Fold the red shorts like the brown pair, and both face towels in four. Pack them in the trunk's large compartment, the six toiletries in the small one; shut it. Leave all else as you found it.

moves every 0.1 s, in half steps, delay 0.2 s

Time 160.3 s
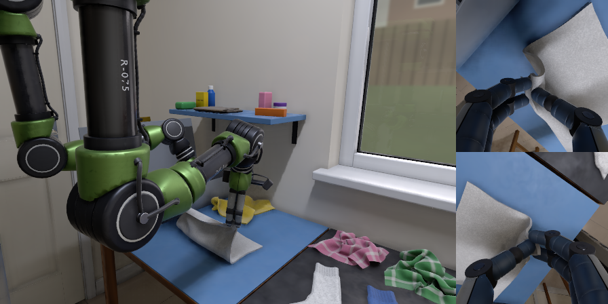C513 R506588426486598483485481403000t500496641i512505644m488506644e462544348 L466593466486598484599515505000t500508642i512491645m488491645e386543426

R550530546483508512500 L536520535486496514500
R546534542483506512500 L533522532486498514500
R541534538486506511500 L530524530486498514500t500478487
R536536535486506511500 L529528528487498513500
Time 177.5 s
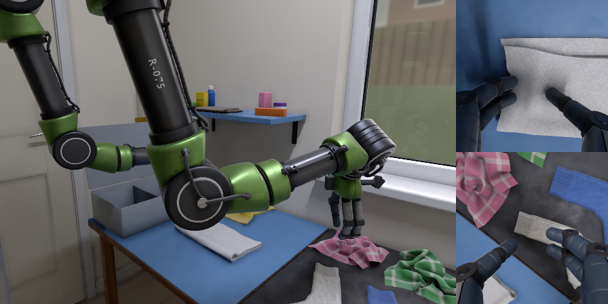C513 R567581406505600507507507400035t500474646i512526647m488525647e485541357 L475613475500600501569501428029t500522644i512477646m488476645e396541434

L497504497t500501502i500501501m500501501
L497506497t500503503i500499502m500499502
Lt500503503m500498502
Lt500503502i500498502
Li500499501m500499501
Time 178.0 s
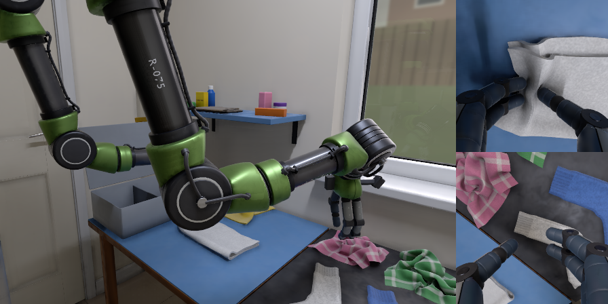C513 R567581406505600507507507400035t500474646i512526647m488525647e485541357 L475613475500600501569501428015t500516644i512485645m488484645e396541434

hold
Lt500503501i500498501m500498501
Lt500505501i500496501m500496501
Lt500508502i500493502m500493502
Lt500508502i500492502m500493502
L496506499t500508502i500491502m500492502
Lt500507501i500491501m500492501
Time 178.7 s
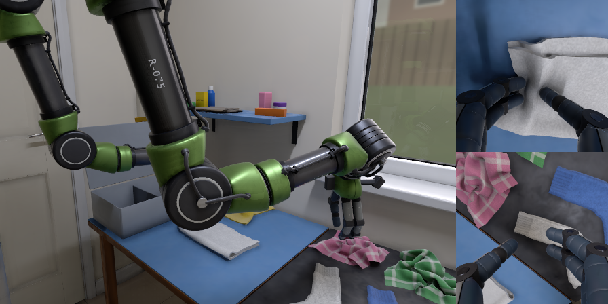C513 R567581406505600507507507401035t500474646i512526647m488525647e485541357 L475613474500600501569501428021t500520645i512482646m488482645e396541434

Lt500507501i500491501m500492502
Lt500506501m500493502
Lt500498500i500501501m500500501
Lt500488497i500509498m500508498
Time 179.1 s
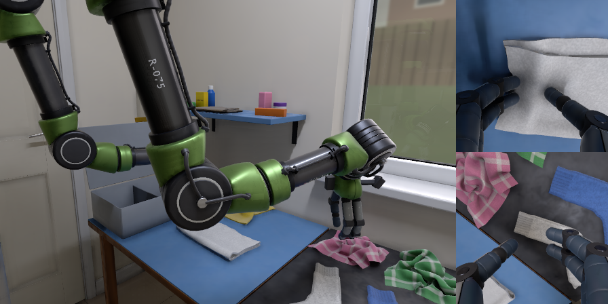C513 R567581406505600507507507400035t500474646i512526647m488525647e485541357 L475613475500600501569501428031t500525645i512477646m488477646e396541434

L494506498t500479493i500517496m500515496
Lt500477490i500519494m500518494
Lt500484493i500515496m500514496
L496504499t500493498i500507498m500507498
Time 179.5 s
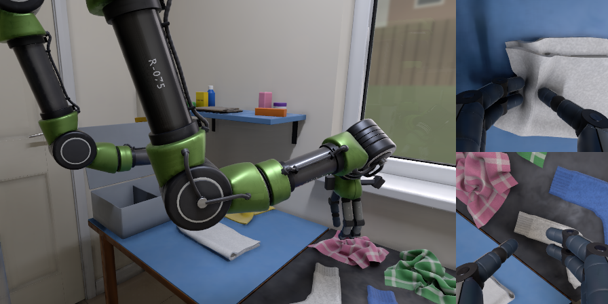C513 R567581406505600507507507400035t500474646i512526647m488525647e485541357 L475613475500600501569501428010t500512642i512485644m488485644e396541434

L496506499t500498501i500503500m500503500
Lt500501502i500501501m500500501
Lt500502502i500500501m500499501
Lt500502502i500499501m500498502
Lt500502501i500498501
L496508499t500504502i500496502m500497502
Lt500505502
Li500496502m500496502
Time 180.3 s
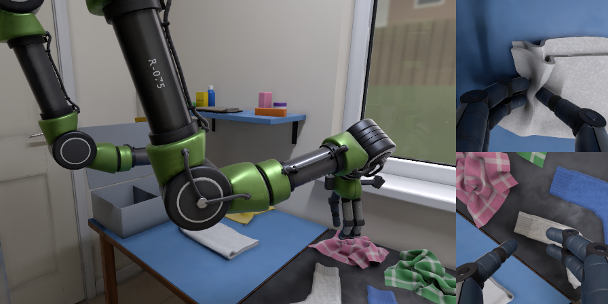C513 R567581406505600507507507401035t500474646i512526647m488525647e485541357 L475613475500600501569501428010t500514644i512487645m488487645e396541434

L496506499t500501501i500499501m500498501
Lt500494498i500503499m500503499
Lt500489496i500508498m500508498
Lt500488495i500509497m500508497
Lt500483492i500514495m500513495
Lt500483491i500514494m500514494
Lt500478488i500518492m500517493
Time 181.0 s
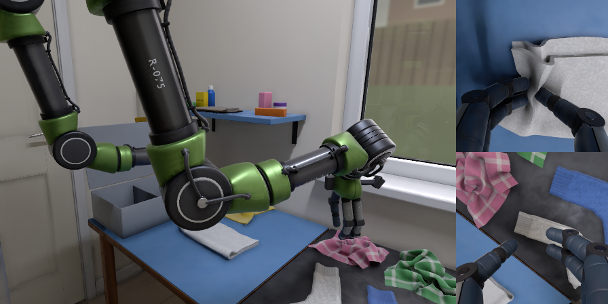C513 R567581406505600507508507400035t500474646i512526647m488525647e485541357 L475613475500600501569501428003t500510643i512490644m488490644e396541434

L497506497t500477487i500519491m500518492
hold
L496508499
hold
L496506499
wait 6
L498496496502500504500
L498486493503498505500
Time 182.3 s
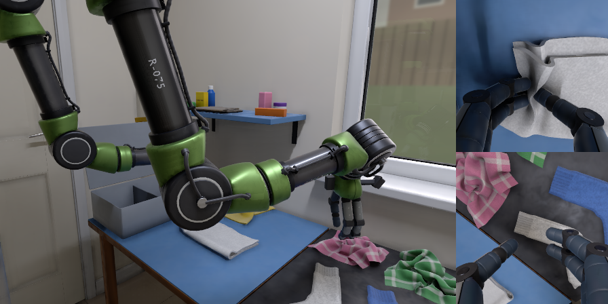C513 R567581406505600507507507400035t500474646i512526647m488525647e485541357 L475614475500600501569501428002t500510642i512490644m488491644e396541434

L500474490505498507500
L503466487507498508500
L510460485508500509500
L512460482510500513500
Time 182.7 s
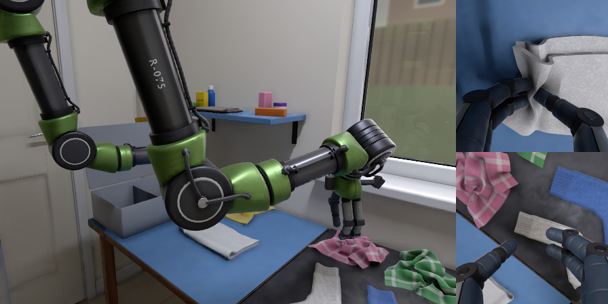C513 R568581406505600507508507400035t500474646i512526647m488525647e485541357 L475611474496600503570505429002t500509642i512490644m488491644e395541434

L516462480511500514500
L520466478511500514500m500518492
L520472475513500513500
L522476476511500512500i500519491
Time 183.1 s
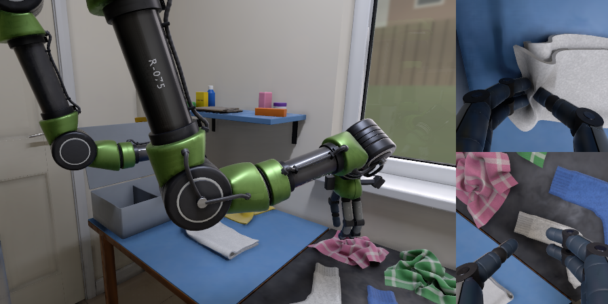C513 R567581406505600507507507400035t500474646i512526647m488525647e485541357 L477605471490599508569513429002t500509642i512490644m488491644e397541433

L515482481t500477487
hold
hold
hold
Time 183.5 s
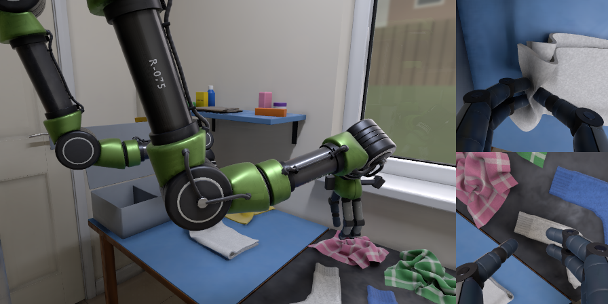C513 R568581406505600507507507400035t500474646i512526647m488525647e485541357 L480602468484598513568521430002t500509642i512490645m488491644e400540433

hold
hold
hold
L497500500
L496500502
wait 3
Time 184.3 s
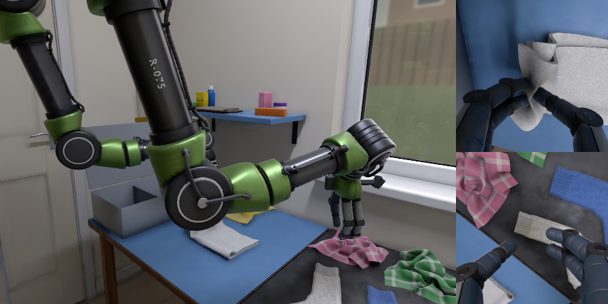C513 R568581406505600507507507400035t500474646i512526647m488525647e485541357 L480602468484598513568521430002t500509642i512490645m488491644e401540433

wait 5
L506492492505500504500
L514486483510500510500
L523482475516500515500
L527482470519500518500
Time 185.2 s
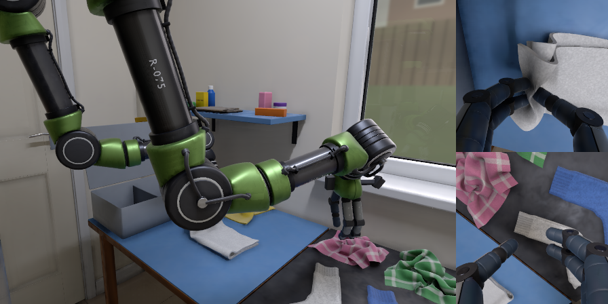C513 R568581406505600507507507400035t500474646i512526647m488525647e485541357 L480602468484598514568521430002t500509642i512490645m488491644e401540433

L529488467520500519500
L531494466519500521500
L533502462519500521500
L533508462521500522500i500520490m500519491
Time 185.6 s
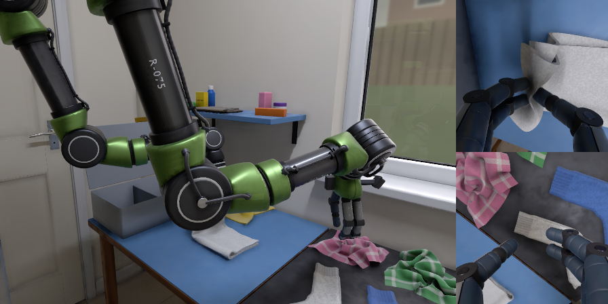C513 R568581406505600507507507400035t500474646i512526647m488525647e485541357 L484599464474594522565534432001t500509642i512490645m488491645e406539432

L533514462521500522500
L532516464519500521500
L528520466518500519500
L525524469515500517500
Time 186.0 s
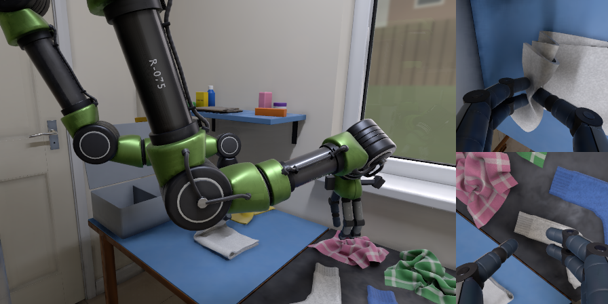C513 R568581406505600507507507400035t500474646i512526647m488525647e485541357 L490601458462586533560550437001t500508642i512490645m488490645e419534430

L521526474514500514500i500521490
L518526478511500512500
L510518485509500508500
L505510491m500520490
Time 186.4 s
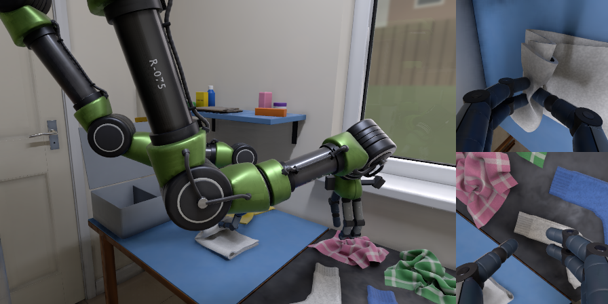C513 R568581406505600507507507400035t500474646i512526647m488525647e485541357 L494604454453579540554561442001t500508642i512489645m488490645e429529429

hold
hold
hold
hold
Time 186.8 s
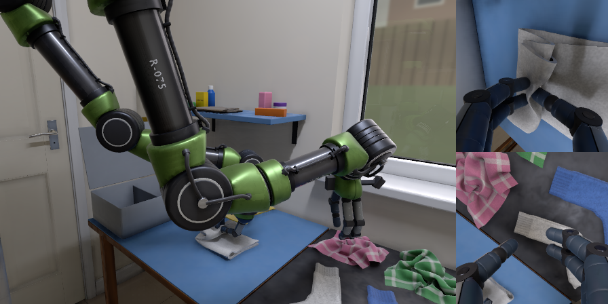C513 R568581406505600507507507400035t500474646i512526647m488525647e485541357 L496606452451576542552564444001t500508642i512489645m488490645e431528428

L502500494
L507502488503502497500
L512502482
L514502480504502495500
L515502481504500495500
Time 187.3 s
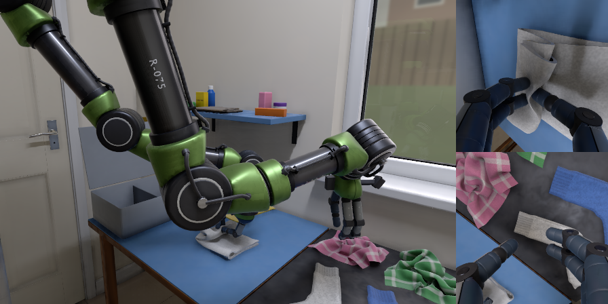C513 R568581406505600507507507400035t500474646i512526647m488525647e485541357 L497607451452576543552564444001t500508642i512489645m488490645e432527427

L512502482504500495500
Lt500487493i500513494m500511494
L503500493503500497500t500505500i500497499m500496499
Lt500518503i500486501m500485501
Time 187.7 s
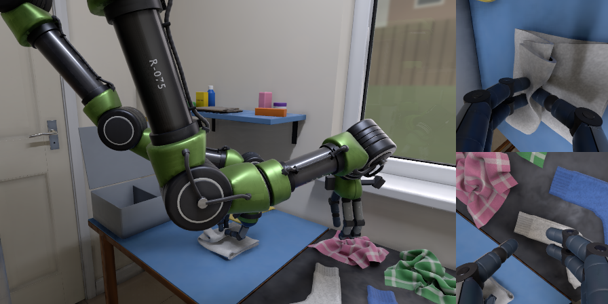C513 R568581406505600507507507400035t500474646i512526647m488525647e485541357 L499607449453577544554564445001t500508642i512489645m488490645e434526426

Lt500520504i500484501m500484502
L498498499t500519503i500485501m500485502
Lt500508502i500493501m500493501
Lt500501500i500499500m500498500
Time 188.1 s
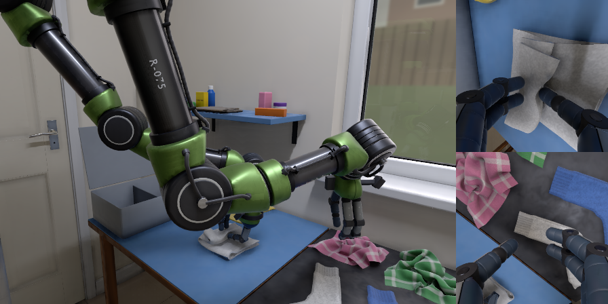C513 R568581406505600507507507400035t500474646i512526647m488525647e485541357 L500607448454577545554564446024t500521644i512480646m488480646e434526426

L498498499498500499500
L501498496492500491500
L503496493485502483500
L507496488479502475500
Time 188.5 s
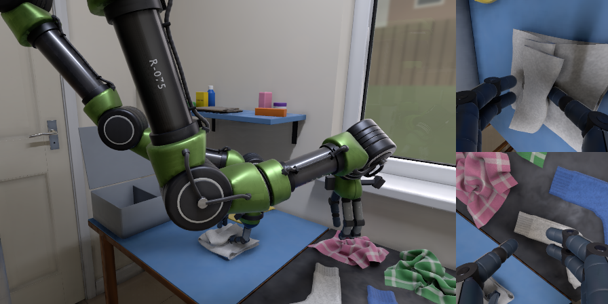C513 R568581406505600507507507400035t500474646i512526647m488525647e485541357 L500607448454577545554564446038t500528645i512473647m488473647e433526426

L510496485474502471500
L516496480473502470500
L522496476473502470500
L529498467477502471500
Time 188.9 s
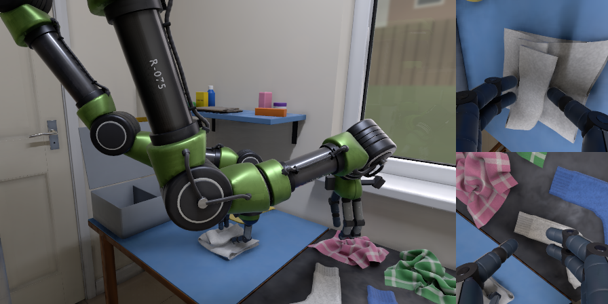C513 R567581406505600507507507401035t500474646i512526647m488525647e485541357 L502607446465586536561550439037t500528645i512474647m488473647e426531427

L534502461482502475500
L539502455485502477500
L542502452486502479500
L535498457489502478500
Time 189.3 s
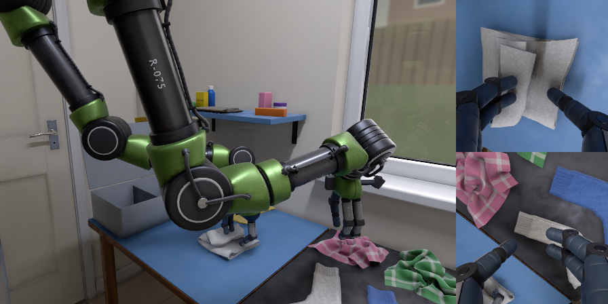C513 R568581406505600507507507400035t500474646i512526647m488525647e485541357 L507607441478594527566535434037t500528645i512474647m488473647e423533427

L529490464491502480500
L517470473494502479500
L509450476495502481500
L498440483498502483500
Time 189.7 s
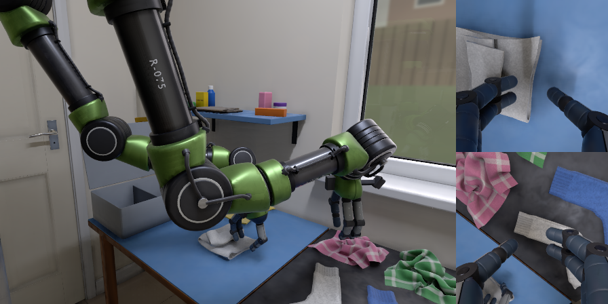C513 R568581406505600507507507400035t500474646i512526647m488525647e485541357 L514607434490597521569522431037t500528645i512474647m488473647e422533426

L490438490500500484500
L483444496500500487500
L474448500500500490500
L468452505502502491500
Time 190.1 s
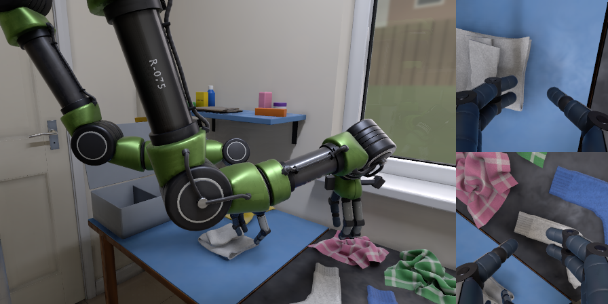C513 R567581406505600507508507401035t500474646i512526647m488525647e485541357 L514598431500598520570514430037t500528645i512474647m488473647e415536425

L461458510502502491500
L457462512
L456466513502500494500
L467476509
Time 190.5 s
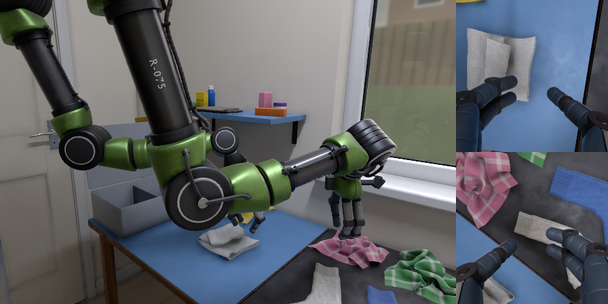C513 R568581406505600507507507401035t500474646i512526647m488525647e485541357 L510591432505598521570511430037t500528645i512474647m488473647e408539424

hold
L490494502
L494498501500500500500
hold
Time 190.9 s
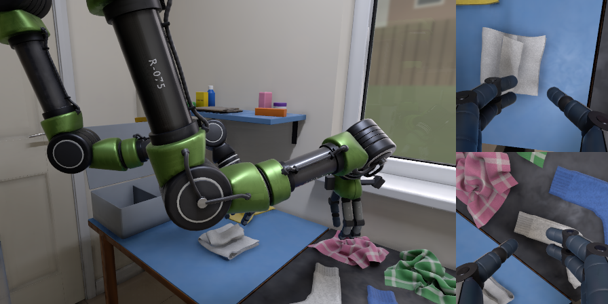C513 R567581406505600507507507400035t500474646i512526647m488525647e485541357 L505588433507597521571510430037t500528645i512474647m488473647e403540424

hold
L490504515496500499500
L483508530492500501500
L476516545489500501500
L476520552486500501500
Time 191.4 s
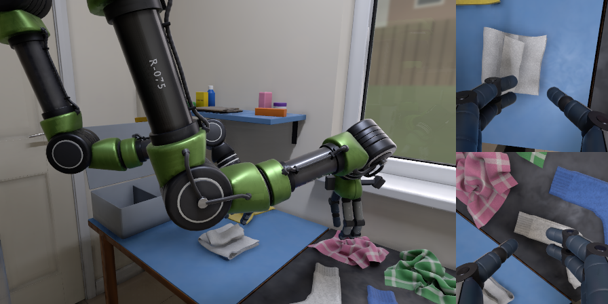C513 R568581406505600507507507401035t500474646i512526647m488525647e485541357 L505588434507598520570510430037t500528645i512474647m488473647e402541425

L476526555485502503500
L477530556483502502500
L480534556483502502500
L484538554483500502500
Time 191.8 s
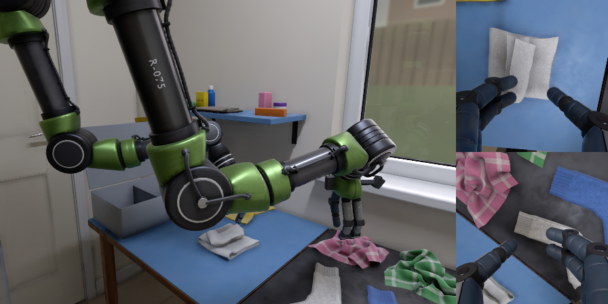C513 R567581406505600507507507400035t500474646i512526647m488525647e485541357 L501592442506599513570505429037t500528645i512474647m488473647e401541427

L489542555483500502500
L491548552483500502500
L493552541485500503500
L496554527487500503500
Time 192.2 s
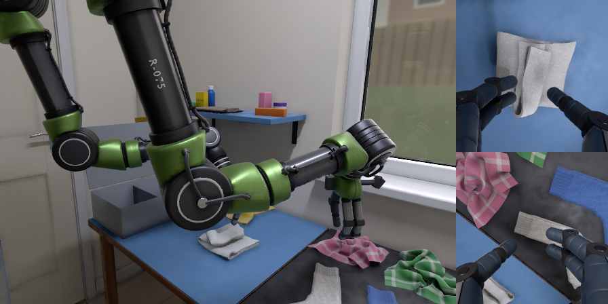C513 R568581406505600507507507400035t500474646i512526647m488525647e485541357 L499598450505600504570499428037t500528645i512474647m488473647e403540431

L497554513
L498550506
L499536502498500499500
hold
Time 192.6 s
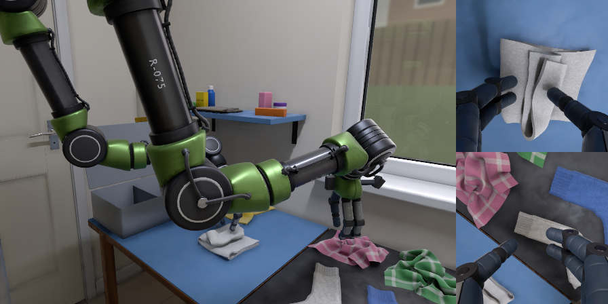C513 R568581406505600507507507400035t500474646i512526647m488525647e485541357 L498607455504600497570495429037t500528645i512474647m488473647e406539434

hold
hold
Lm500501500
hold
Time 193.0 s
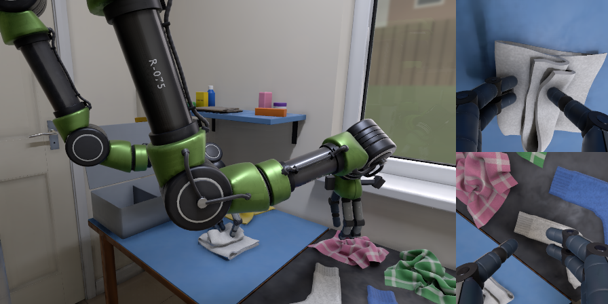C513 R567581406505600507507507400035t500474646i512526647m488525647e485541357 L498610455504600496570494429037t500527645i512474646m488473647e406539434

Lt500497500i500502500m500503500
L498502499t500491498i500507499m500507499
L500504497t500481494i500515496m500514496
L501504496t500471487i500523492m500522492
L502502494t500473487i500522491m500522491
L502500494t500482491i500517494m500517494
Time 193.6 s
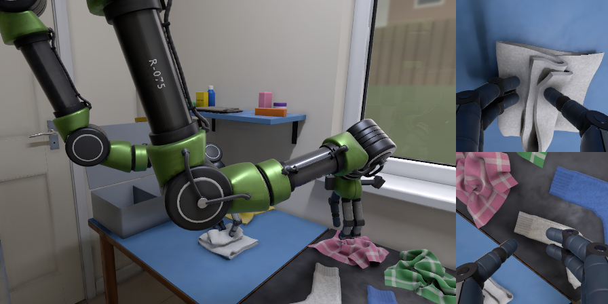C513 R568581406505600507507507400035t500474646i512526647m488525647e485541357 L499610455504600496570494429018t500517643i512482645m488482645e407539434

L502500494t500487495i500513496
L502500494t500487495i500513496
Lt500484493i500515494m500516494
L502502494t500482491i500517493m500518493
